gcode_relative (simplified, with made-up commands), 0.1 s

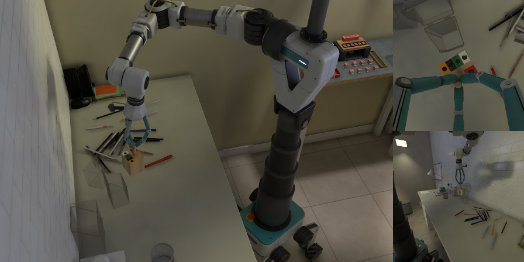R 538 -309 284, 16 -1 -99, -89 -43 -14, 7, tips 0 -8 199, 7 5 199, -11 7 200. Base. Camera 1093 723 1554, -44 -53 -72, -77 64 0

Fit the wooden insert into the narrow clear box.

G91 G1 X7.1 Y0.6 Z0.9 A0.0 B0.0 C-1.7 S0.0
